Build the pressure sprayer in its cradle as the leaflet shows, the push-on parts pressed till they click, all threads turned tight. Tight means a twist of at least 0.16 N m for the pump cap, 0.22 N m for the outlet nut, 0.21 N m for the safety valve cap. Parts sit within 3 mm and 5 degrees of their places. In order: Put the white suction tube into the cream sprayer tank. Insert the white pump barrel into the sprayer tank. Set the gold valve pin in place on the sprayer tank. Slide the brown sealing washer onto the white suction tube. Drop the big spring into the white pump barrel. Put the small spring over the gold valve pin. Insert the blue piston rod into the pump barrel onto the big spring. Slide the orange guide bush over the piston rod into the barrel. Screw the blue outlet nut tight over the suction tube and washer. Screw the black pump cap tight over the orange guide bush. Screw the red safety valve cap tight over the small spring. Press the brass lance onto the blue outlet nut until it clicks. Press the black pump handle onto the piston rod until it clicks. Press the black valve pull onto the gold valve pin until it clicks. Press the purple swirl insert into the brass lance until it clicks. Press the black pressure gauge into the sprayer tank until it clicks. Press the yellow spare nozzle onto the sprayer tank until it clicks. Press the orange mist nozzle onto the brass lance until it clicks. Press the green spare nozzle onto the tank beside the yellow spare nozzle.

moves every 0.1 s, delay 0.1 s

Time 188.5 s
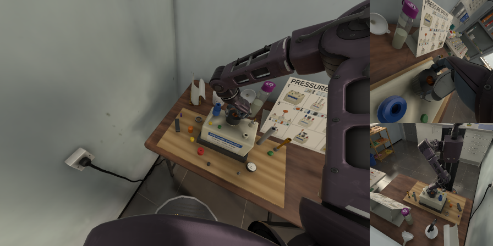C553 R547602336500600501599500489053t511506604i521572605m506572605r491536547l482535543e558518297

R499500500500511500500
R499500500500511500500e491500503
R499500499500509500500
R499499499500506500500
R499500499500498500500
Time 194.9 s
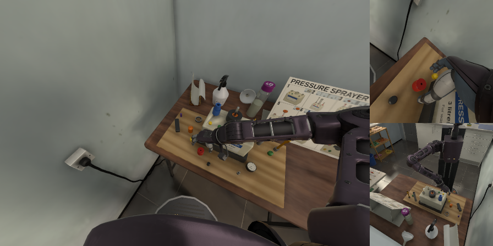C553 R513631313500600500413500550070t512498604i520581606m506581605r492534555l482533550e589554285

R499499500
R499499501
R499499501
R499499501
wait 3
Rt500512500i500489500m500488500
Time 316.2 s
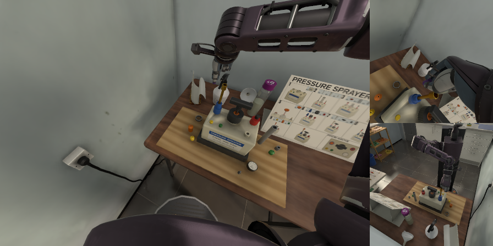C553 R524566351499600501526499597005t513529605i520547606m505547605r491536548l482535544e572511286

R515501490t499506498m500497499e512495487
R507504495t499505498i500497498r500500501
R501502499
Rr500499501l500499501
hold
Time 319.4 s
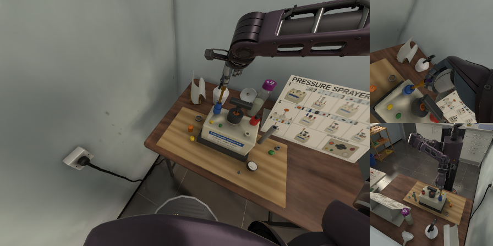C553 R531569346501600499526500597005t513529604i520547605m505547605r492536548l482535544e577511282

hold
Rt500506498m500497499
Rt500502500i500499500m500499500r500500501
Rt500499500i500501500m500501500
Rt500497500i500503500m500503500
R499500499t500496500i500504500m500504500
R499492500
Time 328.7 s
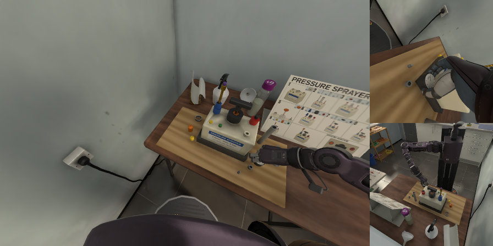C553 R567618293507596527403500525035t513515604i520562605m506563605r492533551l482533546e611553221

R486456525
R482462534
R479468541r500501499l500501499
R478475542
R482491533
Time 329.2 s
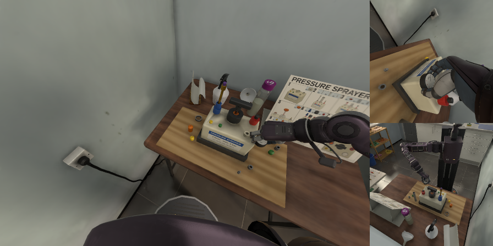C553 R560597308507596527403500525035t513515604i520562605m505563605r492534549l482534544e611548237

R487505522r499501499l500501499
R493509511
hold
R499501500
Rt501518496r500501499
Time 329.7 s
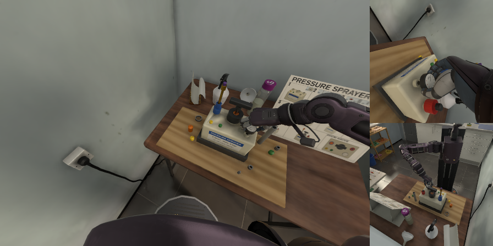C553 R556597316507596527403500525035t513515604i520562605m505563605r491535548l482535543e610548245

hold
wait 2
R499501500499501499500
R499503501498501499500
R499505501
R499506500
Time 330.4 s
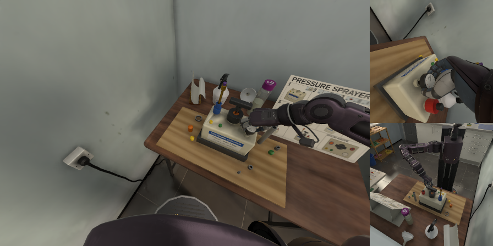C553 R556598316508596526403501526035t513515604i520562605m505563605r491536547l482535543e610548245

R499505499
R499505499
R499506500
R499506500
R499506500
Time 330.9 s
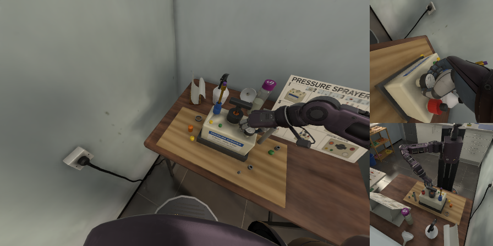C553 R556601316508597525403501526035t513515604i520562605m505563605r491536547l482535543e610548246

R499505500
hold
R499501500
hold
hold
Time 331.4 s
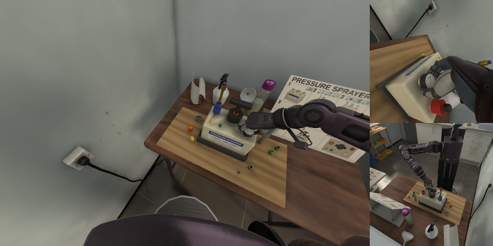C553 R556603316508597525403501526035t513515604i520562605m505563605r491536547l482535543e610549246

Rt500509499i499495500m500495499
Rt501500500i500499500m500499500
Rt500498500i500502500m500502500
R499499500t500496500i500504500m500504500
R499491500i500504500m500504500
R498483501
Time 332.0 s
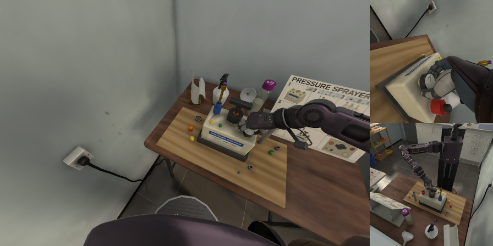C553 R556603316508597525403501526040t513512604i520565605m505565606r491536547l482535543e610549246

R498485501m500502500r500500503l500499503
Ri500501500r500499503
R499498500r500498506l500498505
Rt500501500r500499503l500500503
Rr500500503
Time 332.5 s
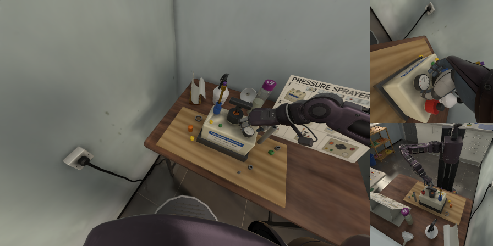C553 R556598316508597525403501526045t513510604i520568605m505568606r492535550l482534546e610548246

R499500500496500501500t500505500i500495500m501495500r500500503l501499503
R500500501489500503500t500505500e497495511
R500499502484500505500t500505500i500495500m500495500
R500499503482500506500t500504500i500495500m500494500
R499499502485500505500t500504500i500495500m500494500
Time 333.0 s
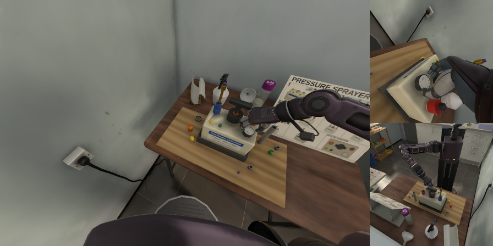C553 R556598316504599514403501526036t513515604i520563605m506563606r492534555l482532550e609547249

Rt500504500i500495500m500494500
R499499499497500500500t500504500i500495500m500494500
Rt500504500i500495500m500494500
Rt500504500i500495500m500494500
Rt499505500i500495500m500494500
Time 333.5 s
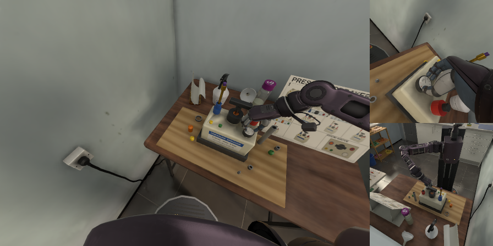C553 R556598316500600500403500526022t513520605i520555605m505554606r492534555l482532550e608546254

Rt499505500i500495500m500494500
Rt500505500i500494500m500494500
Rt500505500i500494500m500494500
Rt500505500i500494500m500495500
R499500500t500505500i500494500
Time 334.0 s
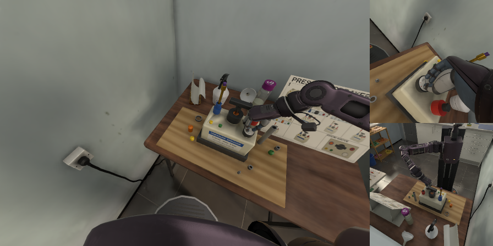C553 R556598316500600500403500526005t513528605i520546606m505544606r492534555l482532550e608546254

Rt500505500
R499501500t500505500
R499504500t500504500i499499500
R499507500t500505498i499497499m500497498l500501499
R499508500t501508497i498496498m499496497r500500498l500500498
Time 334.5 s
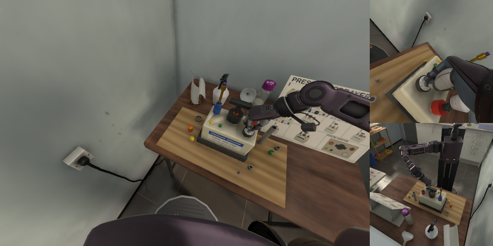C553 R556599316500600500403500526000t513533605i520542606m505542606r492534555l482532550e608546254

R499508499t501507498i499497499m499497498
R499510499t501514495i498494498m499494497r500500498l501500498
R499513500t502515494i498493497m500494497r500500498l501501498
R499515500r500500498
R498516500r500500498l500500498
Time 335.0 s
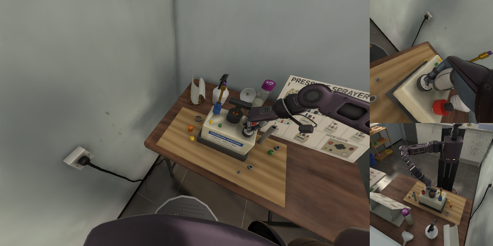C553 R556600317500600501403500526000t513536604i520541605m505540605r492534552l483533547e608547255

Rr500500498l500500498
Rr500500498
Rr500500498l500500498
Rr500500498
R499515500
R499507500t501509497i499498499m499498498r500500501l500500501
R498498500500501500500t501499499i501505500m500505500r500500503l500500503
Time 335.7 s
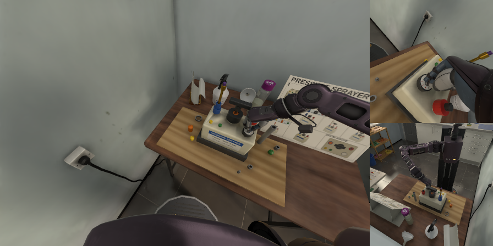C553 R556600317501600501403501526000t512535604i520540605m506540605r492534549l482533544e608547255

R488490502503505499500t500492501i501511501m500511501r500500506l500500505
R475484505505509497500t500492501m500510501
R461484508506513496500i500507500l500500503e493485516
R453490511507516495500t500497500r500500502
R450495513508517495500
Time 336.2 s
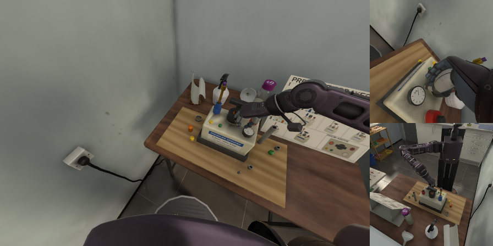C553 R544595319507600507409504541011t512528605i520551605m506552605r492534555l482533550e606542259

R448498513508517495500
R449500513507517495500
R449500513507517495500
R449502514508518495500
R450507513509518495500
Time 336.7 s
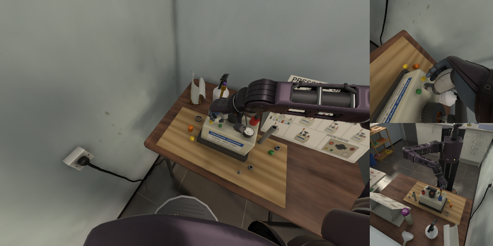C553 R523595325518597514422505563012t513527604i520552605m506552605r492534556l482533550e596538276

R454517512509518495500e448509548
R460528510508517495500e444511543
R470539507508517495500e443508536
R479546504507516495500e444506529
R488551502505511497500e457513520
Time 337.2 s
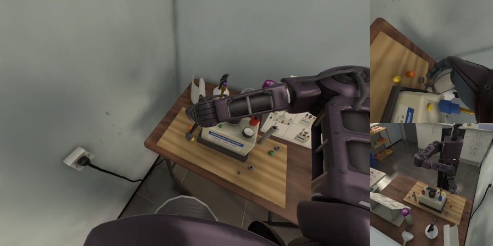C553 R504609330533592520446501584012t513527604i520552605m506552605r492534556l482533550e566541300

R494553501e473525512
R498549500
R500540499
R500524499
R499510499
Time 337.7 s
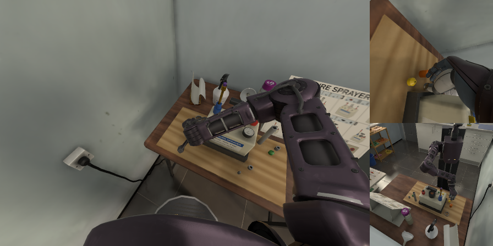C553 R503630331535592520450500586012t513527604i520552605m506552605r492534556l482533550e558554304

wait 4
R500499499
hold
hold
hold
Rt500488500i500511500m500512500
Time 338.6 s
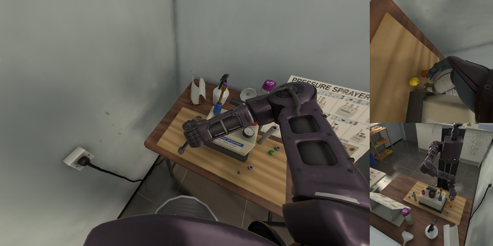C553 R503630331535592520449500586012t513527604i520552605m506552605r492534556l482533550e558554304

hold
hold
R499501499501500499500
R499508499503500495500
R499516499505500490500
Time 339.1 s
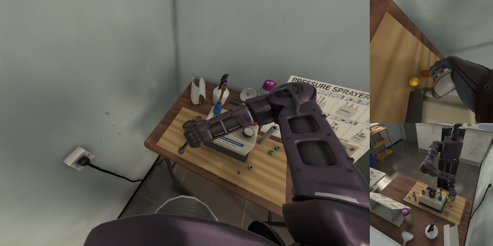C553 R503631331536591522449500586035t513516604i520563605m506564605r492534556l482533550e557555304

R498521499505500490500e476514505
R498522499505500492500e480516503
R499520499
R500518498501500498500
R500511499
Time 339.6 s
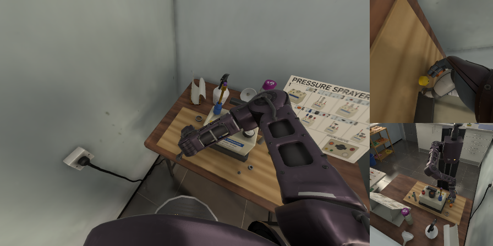C553 R503640331546585527449500586035t513515604i520563605m506564605r492534556l482533550e550561305

hold
hold
Rt500506500i500496501m500494500
R499502500500501500500
Ri500496500m500494500
R500502499499500500500t500504500i500494500m500494500
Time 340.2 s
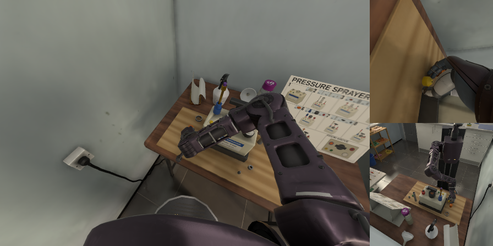C553 R503642331546585527450499587027t513520604i519560606m506559606r492534556l482533550e549563305

Rt500504500i500494500m500494500
R501502499499500500500t500504500m500494500
Rt500499500i501492499m500499499
Ri501492499
hold
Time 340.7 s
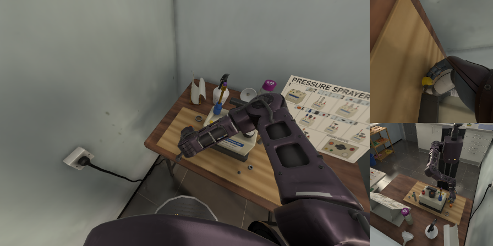C553 R503642332546585527450499586020t513522605i520555606m506554606r492534556l482533550e550563305

R501501498i500494500
R501492498i500493500
R501479498t500502500i500497499
R500460499t501511498i499496498m499497499r500500499l501500499e505468503
R499448499t502517495i499495497m499494498r500500497l501500498e505456503
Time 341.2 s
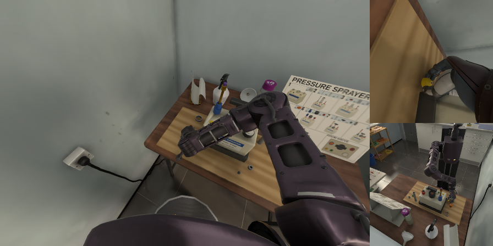C553 R503637331546585527450500587019t512520605i520550606m506554605r492534556l482533550e551558305

R498439500t502514496m500495498
R499437500t502513496i498491497l500500498e503441496
R505438500t502514496i498489496m500494498r500500498l500500498e504436491
R512442500t502517495i497488496m499493497r500500498e508434485
R528455500t503519493i497487495m499492496r500500498l501500498e524447479
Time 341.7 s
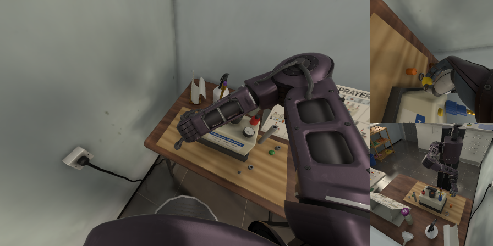C553 R505608331546585527450500586015t512524604i521551606m505552604r492533552l482533547e554530302

R542474500t502515496i498490497m500495498r500500498e537467476
R544495500r500500498l500500498e540490480
R535509501r500500498e531505488
R518511501i498490496
hold
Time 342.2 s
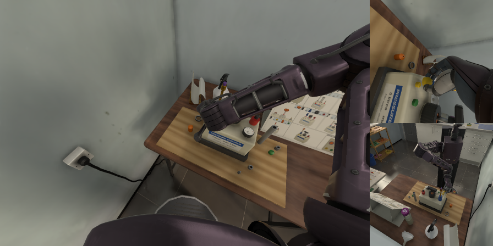C553 R520601332546585527450500587015t512524604i521551606m505552604r492533549l482533544e567523295

Rt503515495r500501499l500501499
hold
hold
R500501500
R500502500499499502500r499501499l500501499
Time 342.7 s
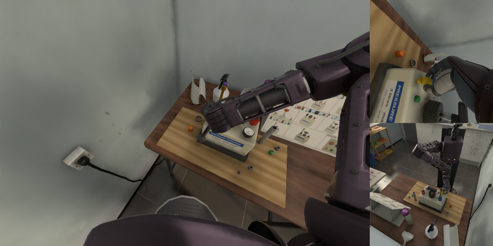C553 R522602332546585527450500587015t512524604i520551605m505552604r492534548l482534543e569524295

R499504500
R499505500
R499506500
R499506500
R499505499t503516495i498489496m500494497r500501500
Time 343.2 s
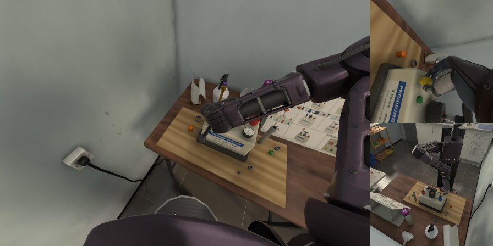C553 R522604332544586526449500586014t513525604i520551605m505552604r491535547l482535543e570526295

Rt503518494i498488496m500493497
Rt503520493i497487495m499492496
Rt503521492i497486495m499491496
R500502499
Rt504525490i497484494m500489496
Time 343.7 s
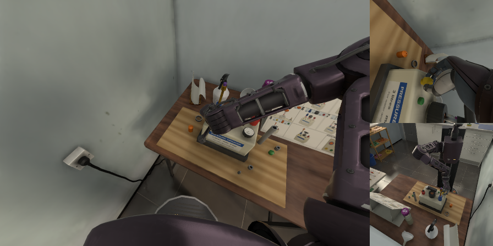C553 R522605332544586526449500586014t512525604i520551605m504552604r491536547l482535543e570527295

R500503499t505532485i496480491m500486493
Rt506532484m500485493
R500506500t506532484m500485492
R500509500t507532484m500483491
R500512500i492486493m499482490
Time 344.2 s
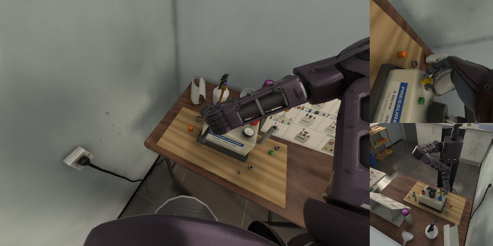C553 R522606332544586527449499586010t511527603i525545604m505553605r491536547l482535543e570528296

R500513500
R501513500t508532484i493489495m495483493
hold
hold
hold
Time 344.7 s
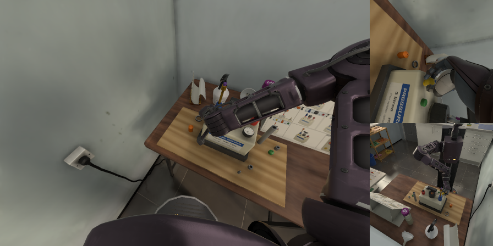C553 R522607333544585527449499586010t505526603i522544603m505554604r491536547l482535543e569529297

hold
R502505501499500500500t506517495i497495498m501491497
R500501500500500500500t501500500i501500500m500499500
R500500500t500498500i501502500m500502500
R500499500t500496500i501504500m499504500
R500492499t502495500i501510500m500506500r500500501l500500501e500491497
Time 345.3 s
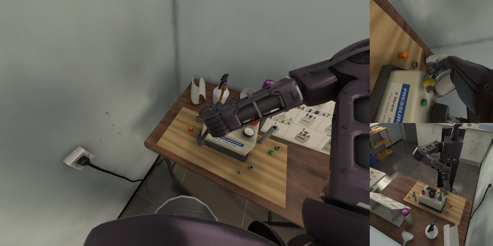C553 R521606331544586528449498586016t505524603i523546604m504557604r491536547l482535543e569529296

R499485499t506495501i500513501m501507501r500499504l500498504e500485495
R501482501t506497501i498511501m502501500r500499503l500499503
R503484502t505500501i497505501m501497500r500499505l501499505
R503491502r500499504l501499503
Rr500499504l501499503
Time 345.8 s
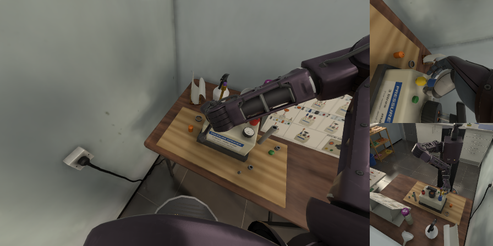C553 R522600332544586528449498586027t511520604i521559605m505559605r492534553l482533548e571523293

Ri499499500r500500502
Rt501500500l500500501
Rr500500501l500500501
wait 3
R499500499
hold
hold
R500500500496500506500t500504500i500496500m500496500
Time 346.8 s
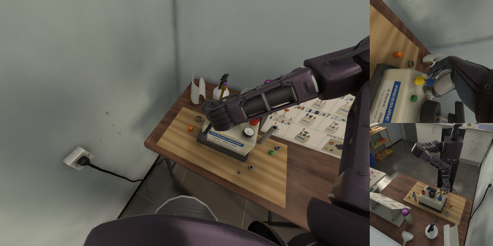C553 R522600332544586528449499586026t513520604i520558605m505558605r492534556l482533550e571523293

R501499501492500512500e524507488
R502498501489500517500t500504500i500496500e533513483
R502498500489500518500t500504500i500496500m500496500
R501499501489500518500i500496500
R501499501489500517500t500503500i500496500m501496500
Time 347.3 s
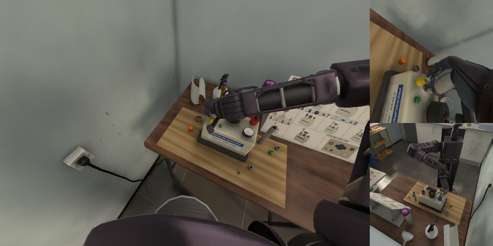C553 R523600332521597513449500586014t513526604i520552605m505552605r492534556l482533550e582527286

R501499501489500517500t500504500i500496500m501496500
R501499501490500516500i500496500m500496500
R501499501494500511500t500504500i500496500m500496500
R500500500t500504500i500496500m500496500
R499503499t500504500i500496500m500496500
